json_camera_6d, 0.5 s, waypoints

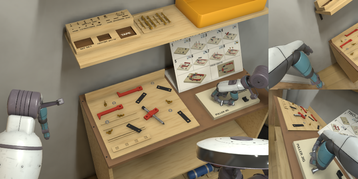R 442 65 1539, -6 67 74, -90 -35 25, 0, tips 24 44 133, 28 68 135, 9 55 81. L -340 114 1119, 2 69 72, 40 65 -64, 119, tips 22 14 152, 30 -130 154, 6 -130 154. Base. Camera 1195, -2 -69 -72
{"right": {"position": [0.442, 0.065, 1.539], "rotation": [-0.425, 0.654, -0.626, -0.903, -0.351, 0.247], "gripper": 0.000, "thumb": [0.024, 0.044, 0.133], "index": [0.028, 0.068, 0.135], "middle": [0.009, 0.055, 0.081]}, "left": {"position": [-0.340, 0.114, 1.119], "rotation": [0.916, -0.302, 0.263, 0.400, 0.653, -0.643], "gripper": 0.119, "thumb": [0.022, 0.014, 0.152], "index": [0.030, -0.130, 0.154], "middle": [0.006, -0.130, 0.154]}, "base": [0.000, 0.000, 0.000]}

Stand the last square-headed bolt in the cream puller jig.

{"right": {"position": [0.442, 0.066, 1.540], "rotation": [-0.425, 0.653, -0.626, -0.903, -0.351, 0.248], "gripper": 0.011, "thumb": [0.024, 0.034, 0.134], "index": [0.027, 0.079, 0.135], "middle": [0.009, 0.054, 0.087]}, "left": {"position": [-0.340, 0.114, 1.119], "rotation": [0.916, -0.302, 0.263, 0.400, 0.653, -0.643], "gripper": 0.119, "thumb": [0.022, 0.014, 0.152], "index": [0.030, -0.130, 0.154], "middle": [0.006, -0.130, 0.154]}, "base": [0.000, 0.000, 0.000]}
